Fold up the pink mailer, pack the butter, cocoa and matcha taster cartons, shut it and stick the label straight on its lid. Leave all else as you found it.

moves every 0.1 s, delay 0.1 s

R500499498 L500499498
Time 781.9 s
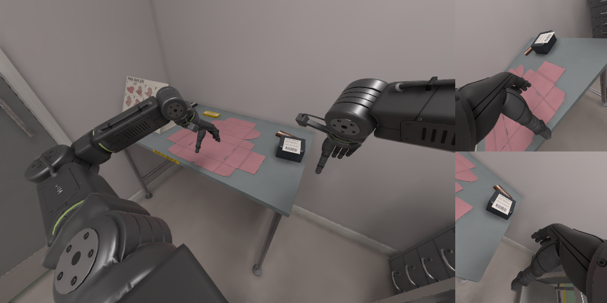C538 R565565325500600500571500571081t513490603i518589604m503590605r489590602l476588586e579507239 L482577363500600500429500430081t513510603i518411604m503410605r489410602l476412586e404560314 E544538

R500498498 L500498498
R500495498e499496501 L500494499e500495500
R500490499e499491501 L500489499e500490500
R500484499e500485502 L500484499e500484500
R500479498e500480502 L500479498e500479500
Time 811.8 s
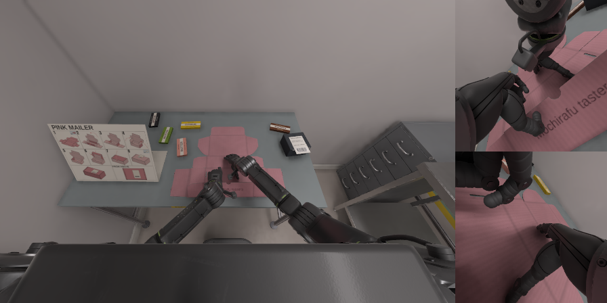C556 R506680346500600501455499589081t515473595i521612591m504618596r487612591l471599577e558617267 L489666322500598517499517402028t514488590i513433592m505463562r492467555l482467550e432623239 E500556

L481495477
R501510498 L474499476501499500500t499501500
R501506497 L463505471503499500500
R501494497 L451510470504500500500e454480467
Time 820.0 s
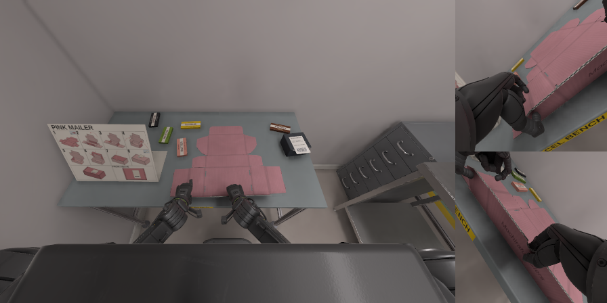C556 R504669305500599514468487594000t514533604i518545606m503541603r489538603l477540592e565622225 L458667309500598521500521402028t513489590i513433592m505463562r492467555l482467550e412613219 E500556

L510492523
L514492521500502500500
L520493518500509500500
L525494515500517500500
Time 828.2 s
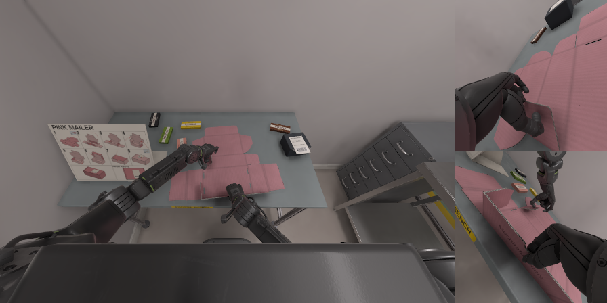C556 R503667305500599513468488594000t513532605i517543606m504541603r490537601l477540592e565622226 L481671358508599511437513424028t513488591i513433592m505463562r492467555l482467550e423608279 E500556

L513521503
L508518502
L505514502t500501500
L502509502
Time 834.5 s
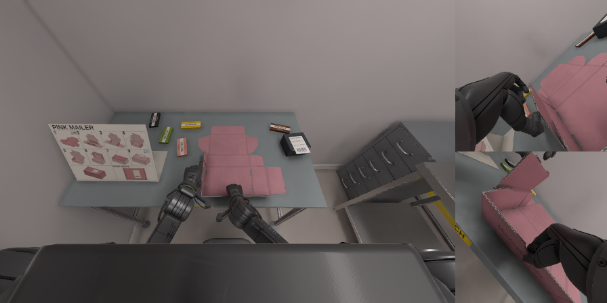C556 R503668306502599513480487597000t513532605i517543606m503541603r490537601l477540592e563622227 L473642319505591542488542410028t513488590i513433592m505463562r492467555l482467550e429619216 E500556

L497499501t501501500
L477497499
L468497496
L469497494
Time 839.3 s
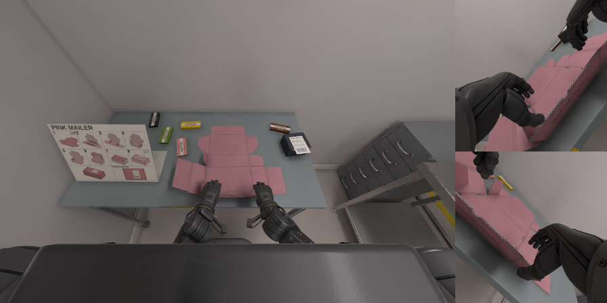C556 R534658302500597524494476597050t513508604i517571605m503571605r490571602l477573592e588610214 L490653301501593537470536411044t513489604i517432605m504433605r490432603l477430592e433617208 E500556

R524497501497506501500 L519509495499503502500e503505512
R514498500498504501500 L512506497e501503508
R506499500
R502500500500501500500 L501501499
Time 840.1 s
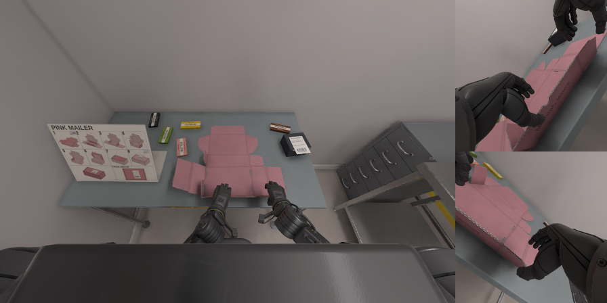C556 R543658302500598521501479598050t513508604i517571605m503571605r490571602l477573592e592608213 L496656300500593536467534412044t513489604i517432606m504433605r490432603l477430592e434618211 E500556

hold
L499499498
R498500500
L499499498
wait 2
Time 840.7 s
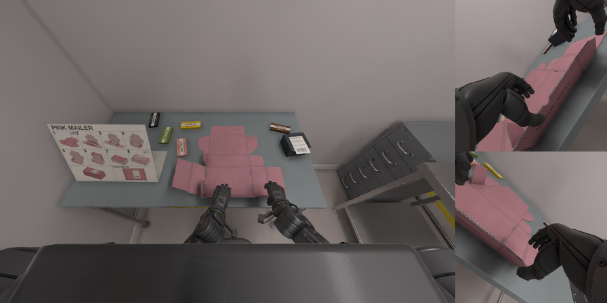C556 R542658302500598521501479598050t513508604i517571605m503571605r490571602l477573592e591608213 L496656299500593536467534412044t513489604i517432606m504433605r490432603l477430592e434618211 E500556

hold
Rt500498501i500502501m500497499r500499500
Rt500493501i499508501m501485492r500490498l500495501
Rt500487500i497514499m501469475r501472485l502479497
Rt500485499i496514498m502473466r502465464l506461479
Rt500488498i497510498m501484468r502475461l505467462
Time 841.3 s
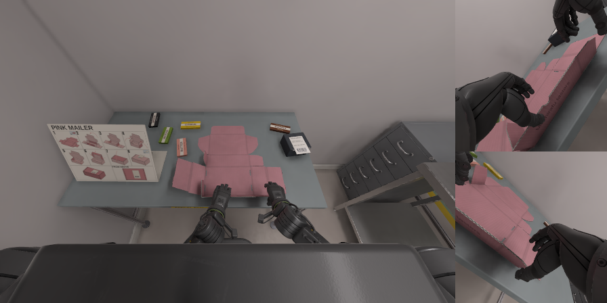C556 R542658302500598521501479598052t513501605i516579606m504553595r490558598l477564592e591608213 L496656299500593536467534412044t513489604i517432606m504433605r490432603l477430592e434618211 E500556

Rm501495485r501491471l503484465
Rm500498494l500498482
Rm500499497l500502494
Rm500500497r500501498l500501497
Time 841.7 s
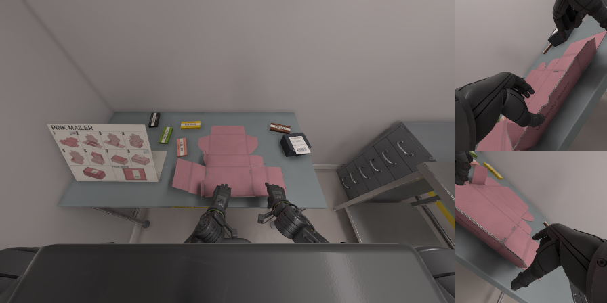C556 R542658302500598521501479598060t513490603i513588604m505537566r492533558l482532554e591608213 L496656299500593536467534412044t513489604i517432606m504433605r490432603l477430592e434618211 E500556

Rr500500499
Rr500500499
Rl500500499
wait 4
R500501500t500506501i500498500 L499505501t500498500i500502500m500502500r500502500l500501500
R500504501t500510499i499493500 L499511503t500495500i500505500m500505500r500505500l500505500
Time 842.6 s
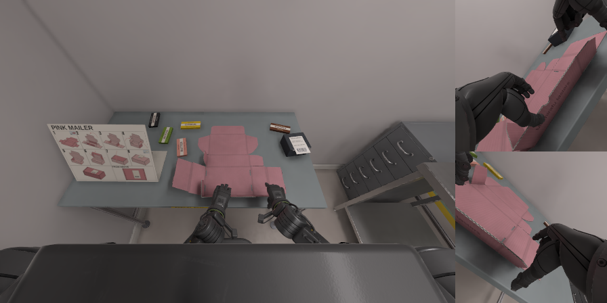C556 R542658302500598521501479598061t513489603i513588604m505537563r492533556l482533550e591608213 L496656299500593536467534412044t513489604i517432606m504433605r490432603l477430592e434618211 E500556

R500507502t500513495i499488493 L499518506i500505500m500505500r500505500e498504510
R499509503t500513488i500489490 L500523509501500500500t500495500i500506500m500505500r500506499l500504500e495505516
R499510503t500511488i500490487 L500524509t500496500i500506500m500505500r500506499l500505500e496505516
R499510504t500504498i500499500 L500522508t500496500i500506500m500505500r500506500l500505500
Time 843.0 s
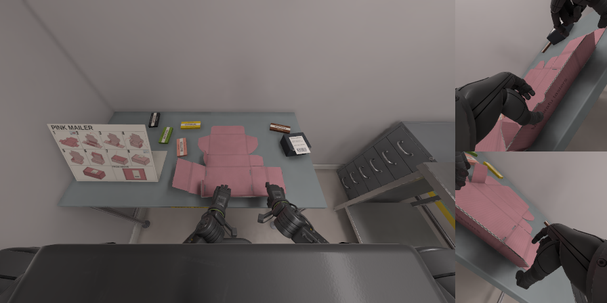C556 R542659302500598521501479598039t513504599i513574599m505537563r492533556l482533550e591609214 L496661301500593537467534412033t513484604i517438606m504438605r490438602l477435592e434619214 E500556

R500510504t500508499i501492499m500500498r500501498l500500498 L500518507t500496500i500506500m500505500l500505500
R500510503t500502498i501497497m500500499r500501500l501500500 L500514505t500496500i500506500m500505500r500504500l500505500
R500510503t500505497i501494497m500500499r500500499l500500499 L500509503t500496500i500506500m500505500r500505500l500505500
R500510503t500510497i501491497m500500497r500500498l500500498 L499505501501500499500t500496500i500506500m500505500r500505500l500505500
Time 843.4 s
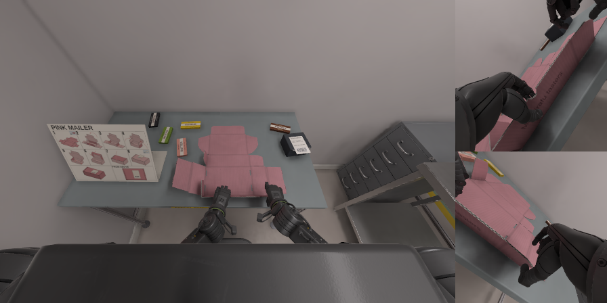C556 R542663304500598521501479598026t513513592i514566593m505537561r492534555l482533550e589610215 L497668304500593537467535412020t513479605i517446606m504445605r490445602l476442592e435620217 E500556

R499510503t500499498i500501498m500500501r500500501l500500501 L499502500t500495500i500506500m500505500r500505500l500506500
R499510503t500495499i499504498l500500501 Lt500495500i500506500m500506500r500505500l501506500
R499510503 L499499500500500500500t500495500i500507500m500506500r500505500l501506500
R500509503 Lt500495500m500506500r500505500l500506500
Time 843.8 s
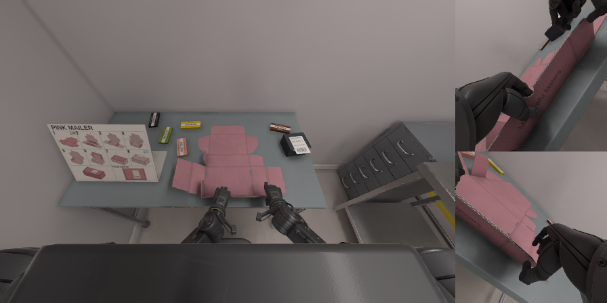C556 R542667305500598521501479598026t513513590i513566591m505537562r492534555l482533550e588611215 L497669304500593538467536413008t513473605i517453606m504452606r490451602l477449592e435620217 E500556

R500507502i500501500 Lt500495500i500504499m500505500r500505500l500506500
R500505502 L500500499t500498499i500503499m500501499r500506500l500506500
Lt501488496i500508497m500502498r500507500l500506500
L500500500499500500500t502478490i499514494m500504497
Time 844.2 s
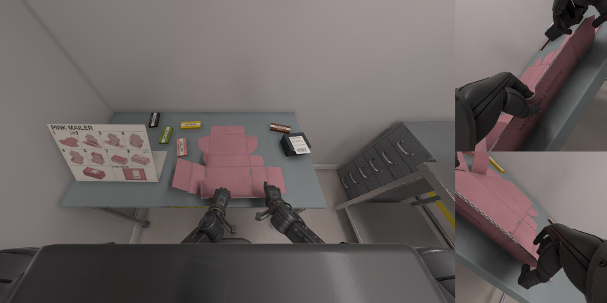C556 R543669306500598521501479598029t513511591i513567591m505537562r492534556l482533550e587612216 L496669304500593538467536413002t513471605i518456606m504457605r490458603l476457592e435620217 E500556

L499500505493500500500t503472486i498518492m500506497
R499500501 L499501509486500500500t502474487i497518491
R499497507 L499502512480500500500i497520490m500504498
R499494514 L499502511479500500500m501505498
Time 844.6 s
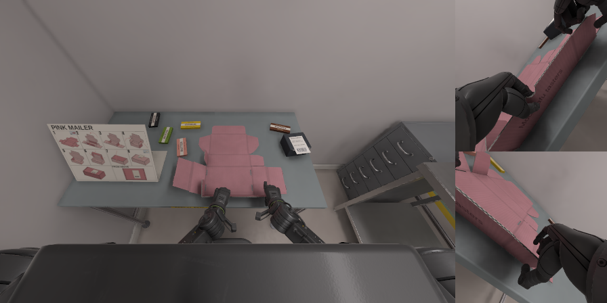C556 R542670306500598521501479598029t513511591i513567591m505537562r492534556l482533550e587612216 L496669305500595532467530410000t515467603i519456606m503460603r490462602l476460592e434621220 E500556

R499492520 L500502508484501500500
R499491523
R497492523 L500503502
R494491523
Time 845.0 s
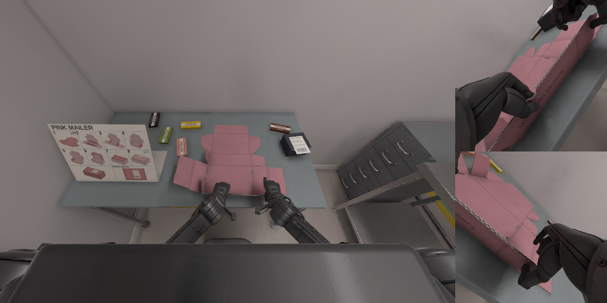C556 R542667312500598521501479598029t513510591i513567591m505537562r492534556l482533550e587613222 L497669308500599514467513407000t514468604i517457606m504460604r490462602l476460592e434622229 E500556

R489492522t500501500
R485492520500498500500
R479493517500491500500
R475494514500483500500
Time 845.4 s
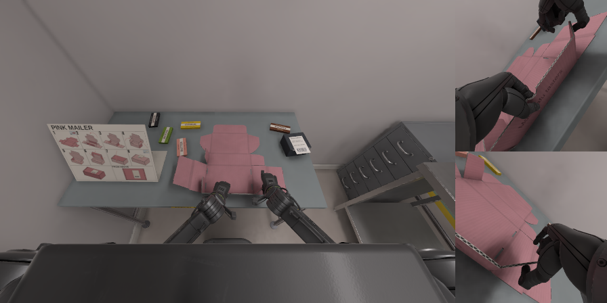C556 R539665319500598521500479598029t512511591i513567591m505537562r492534556l482533550e585616229 L497669308500599513467513407000t514468604i517457606m504460604r490462602l476460592e434622229 E500556

R471495510500476500500
R469496506500472500500t501501499e520489535
R468498500500470500500
R468500496500469501500
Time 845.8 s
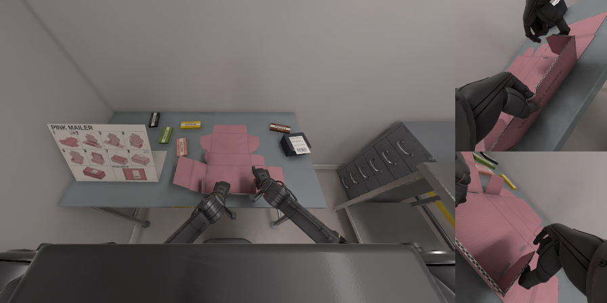C556 R529663323495598520474479594028t512511591i513567591m505537562r492534556l482533550e590613240 L497669308500599513467513407000t514468604i517457606m504460604r490462602l476460592e433622229 E500556

R469502490499470501500
R471503487499471501500
R475504483499472501500 Lt501475487i499519491m500506496
R478504481500474501500
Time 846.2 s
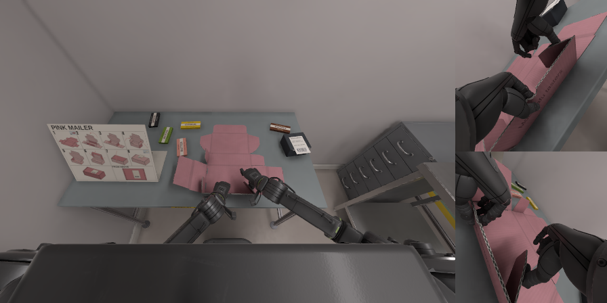C556 R520664321489598518447479582028t512512590i513567591m505537562r492534556l482533550e593610247 L497669308500599513467512407000t514468604i517457606m504460604r490462602l476460592e433622229 E500556

R484505481500481501500t502499500
R487505482500489500500
R491505484499495500500
R494504486
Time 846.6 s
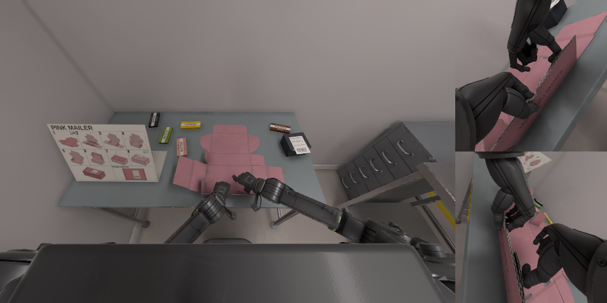C556 R513666314485598515428479566028t512511590i513567591m505537562r492534556l482533550e596607253 L497669308500599513467512407000t514469604i517458605m505460603r490462602l476460592e433622229 E500556

R496503490t503499500 Lt501473487i499516492m499505497
R499501495
R503493506500504500500t504499500
R510484518500507500500
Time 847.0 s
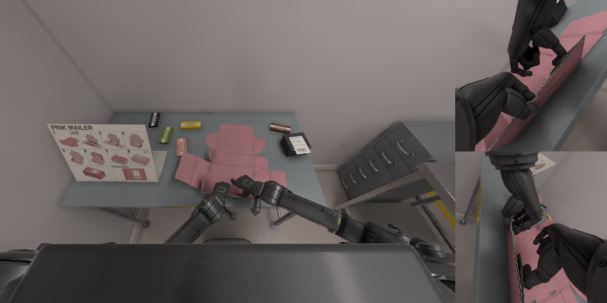C556 R512666312485598514427480566028t512511590i513567591m505537562r492534556l482533550e596607252 L497669308500599513467513407000t513470604i518458605m504460603r490462602l476460592e433622229 E500556

R519474529500510500500
R528470536500512500500
R536474541500512500500t499500500
R541482544500512500500
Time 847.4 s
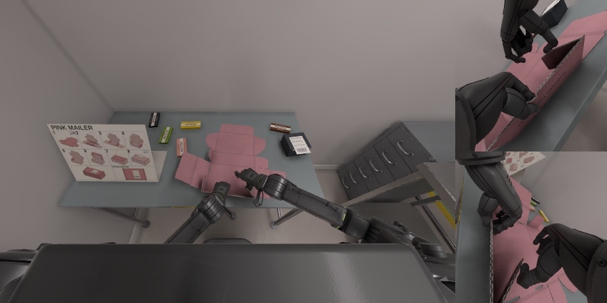C556 R518660319486598515434480572029t515511591i513567591m505537562r492534556l482533550e599604254 L497669308500599513467513407000t513469604i518458605m504460603r490462602l476460592e434622229 E500556

R544490545499510499500t498500500
R545495546499509499500
R543499548500507499500 L500497499498500500500
R540503549 L500492499497500500500
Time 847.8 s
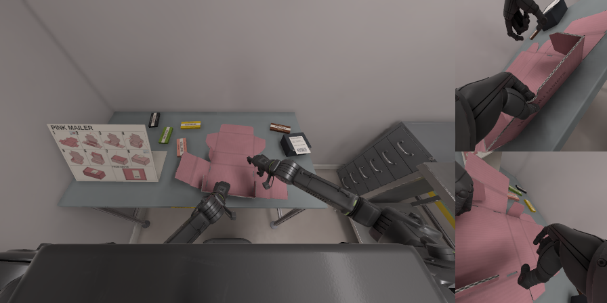C556 R534655336489598515444481580029t513511591i513567591m505537562r492534556l482533550e603597261 L497669308500599513467512407000t513469604i518458605m504460603r490462602l476460592e433622229 E500556

R533509551502500501500 L500484500496500500500
R527514551503496502500 L499477501495500499500
R520518545504494502500 L499475501495501499500
R516520537504494501500e484484539 L499475502495501499500t503474488i498517492r501504497
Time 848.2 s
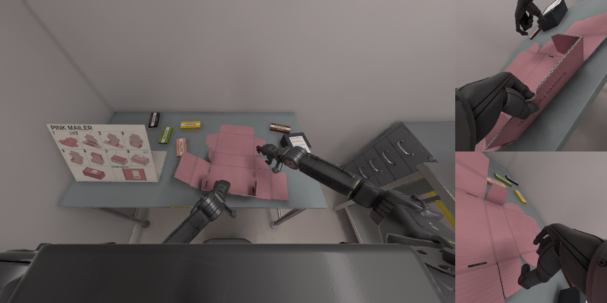C556 R544659353487598516443480580029t513511591i513567591m505537562r492534556l482533550e602591273 L496664308501600508467508406000t513469604i518458605m504460603r490461603l476460592e433622231 E500556

R513522527504494501500 L499477501496501499500
R508524517503494500500 L499478501496500499500
R504522507502495500500 L499480500496500499500
L499483500m501506497r500502499e500500511
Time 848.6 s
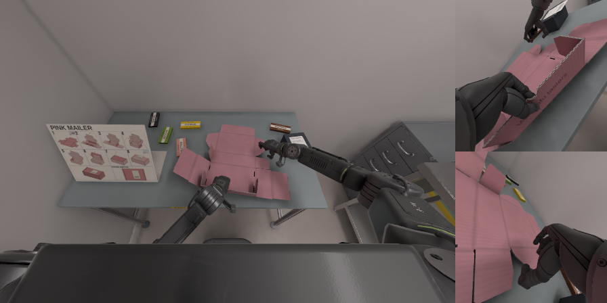C556 R548666361485597518438477575029t513511591i513567591m505537562r492534556l482533550e597591278 L497657308502600504466504406000t513469604i518458606m504460603r490462602l476460592e433623232 E500556

L499487500498500500500
L499493500498500500500
R499500499
Lm499507495
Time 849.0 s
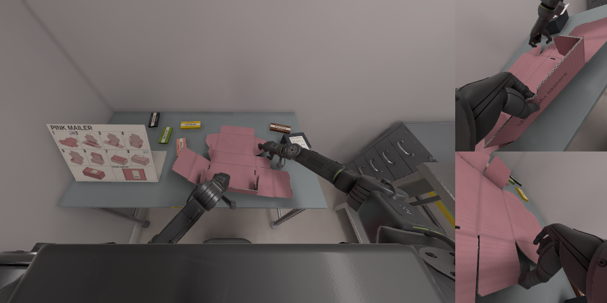C556 R549669362484597518436476573029t513511591i513567591m505537562r492534556l482533550e593595278 L496653308502600500466501406000t514469604i518458606m506459604r489462602l476460592e433623235 E500556

hold
hold
hold
Lt502474487m498508495r501502499
R498498498
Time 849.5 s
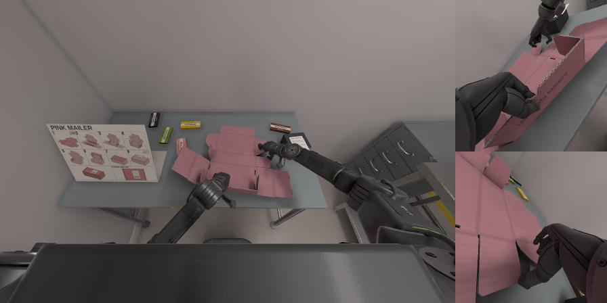C556 R549669362484597518436476573029t513511591i513567591m505537562r492534556l482533550e593595278 L496652308502600500466501406000t514469604i518458606m507459603r489462602l476460592e433623236 E500556

L499499498
Lm501505497
hold
hold
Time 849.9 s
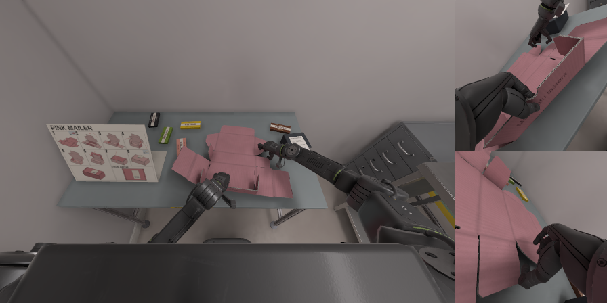C556 R548669362484597518436476573029t513511591i513567591m505537562r492534556l482533550e593595278 L496652308503600500466501406000t513469604i518458606m502460603r490462602l476460592e433623235 E500556

hold
Re497504498
Re495509494
Re492514490
Re490517489
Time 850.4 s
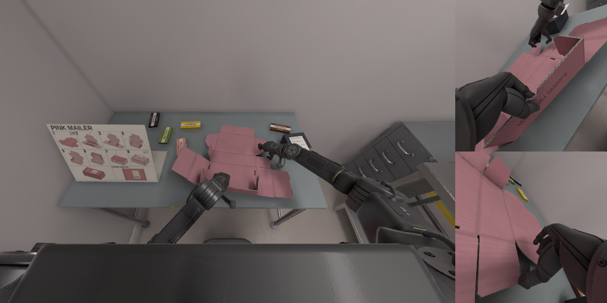C556 R549669362484597518436476573029t513511591i513567591m505537562r492534556l482533550e593596277 L496653308503600500466501406000t513469604i518458606m502460603r490462602l476460592e433623235 E500556

R500499499500500500500
hold
hold
hold
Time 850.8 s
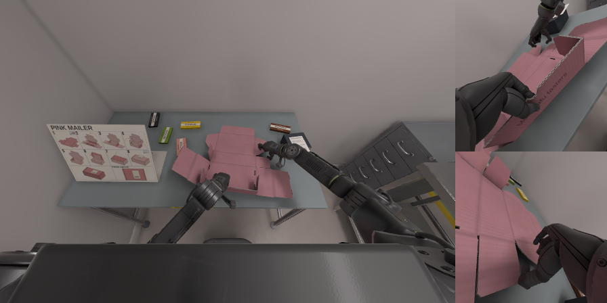C556 R549669362484597518436476573029t513511591i513567591m505537562r492534556l482533550e591600274 L496653308503600500466501406000t513469604i518458606m502460603r490462602l476460592e433623235 E500556

hold
R506501491500504500500
R513502484500508500500e514500484
R519503479500510500500e520499479
R519504479500511500500e519498479
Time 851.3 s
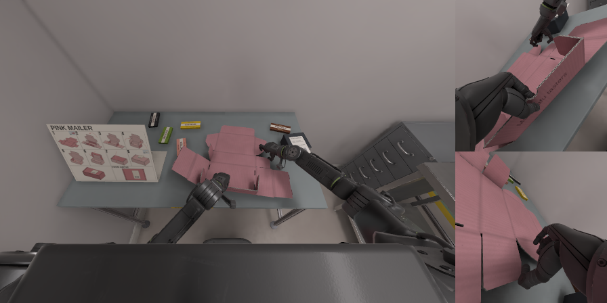C556 R550670359485597518439476575029t513511591i513567591m505537562r492534556l482533550e593600272 L496653308503600500466501406000t513469604i518458606m502460603r490462602l476460592e433623235 E500556

R512512483e509501487
R504519489 Lt502474487i498518491m502506496r500501499
R496521495
R490517499
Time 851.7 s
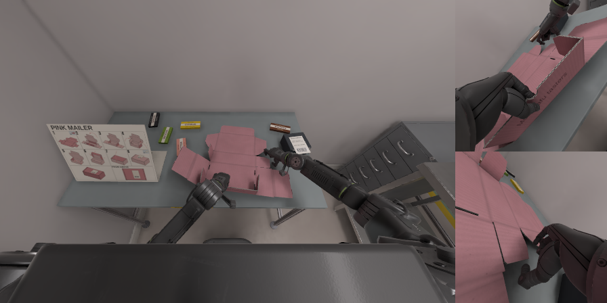C556 R555673354487597520446476581029t513511591i513567591m505537562r492534556l482533550e596600267 L496652308502600500466501406000t513469604i518458606m503460603r490462602l476460592e433623236 E500556

R484509503
R480503506 L500500499
R483496506 L500506498502500500500
R489492505 L500513498503500501500
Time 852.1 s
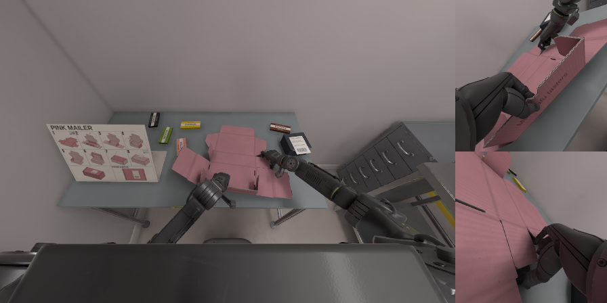C556 R551678355486597520446476581029t513511591i513567591m505537562r492534556l482533550e592603268 L496652308502600500466501406000t514469604i517458605m506459603r490462601l476460592e433623235 E500556

R494489503 L499523497505500501500
R495488502499500499500 L500529496506500501500
R494487501498499499500 L500532495507500501500
R491487500498499498500 L500531494506500501500
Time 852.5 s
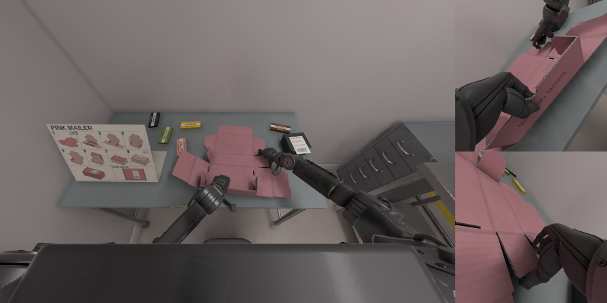C556 R548675356487597519446477581029t512511591i513567591m505537562r492534556l482533550e592602269 L497659308502600505466505406000t513469604i517458605m506459603r490462601l476460592e433622233 E500556

R487485499498498498500 L500526495505501501500
R483484498t502501500 L500520496504501501500i499517492m498508496r500501499
R478483499498499499500 L499512498
R474483500498499499500
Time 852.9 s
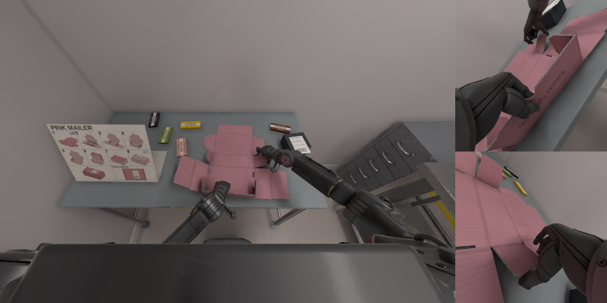C556 R545671357488598517444480580029t512511591i513567591m505537562r492534556l482533550e592602270 L497668307500599511466510407000t513469604i517458606m506459603r490463601l476460592e433622229 E500556

R470486501498499498500
R468490502498498498500 Lm500506496
R466496502498498498500
R466501502497498498500 Lm501505497
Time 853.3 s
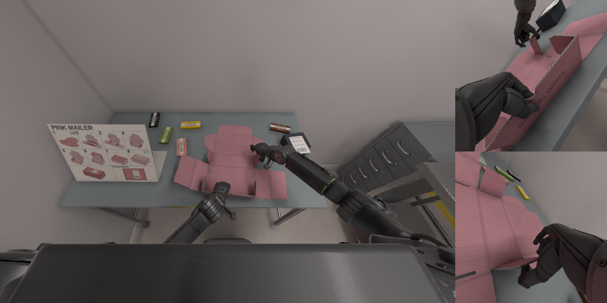C556 R536666357490598514443482580028t513511591i513567591m505537562r492534556l482533550e588604272 L497669307500599512466512407000t513469604i517458606m503461603r490463600l476460592e433622230 E500556

R467508502497499498500t500500499
R468513502498499498500
R472518501498499498500
R476520501
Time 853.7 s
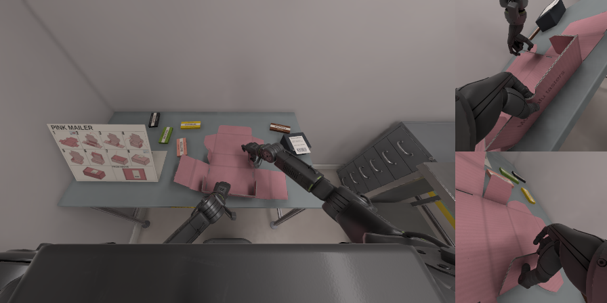C556 R525668358492599511441486580028t513512590i513567591m505537562r492534556l482533550e580606275 L497669307500599512466512407000t513469604i517458606m503460602r490463600l476460592e433622230 E500556

R482521501499499499500t501499500
R487521501
R492517501
R495513500t500499500
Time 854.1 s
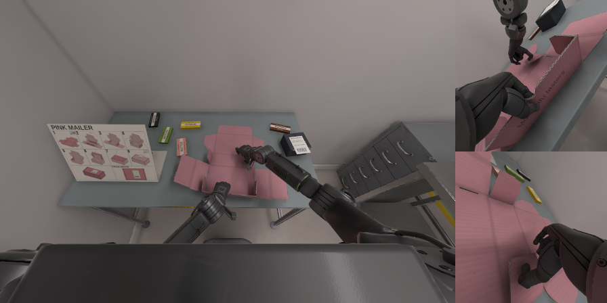C556 R519675359492599509440488579028t513511590i513567591m505537562r492534556l482533550e573608278 L497669307500599512466512407000t513468604i517458606m503460602r490463600l476460592e433622230 E500556

R497507500
R499501500
R502487500
R506472499
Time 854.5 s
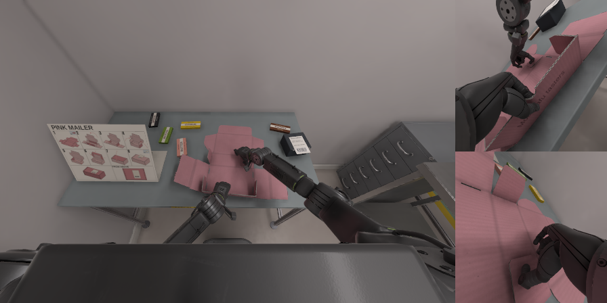C556 R517678359493599510440488579029t513511590i513567591m505537562r492534556l482533550e570608279 L497669307500599512466512407000t513468604i517458606m503460602r490463600l476460592e433622230 E500556

R513456498501501501500
R521450494502503502500
R530452486503508503500
R537459477504513503500
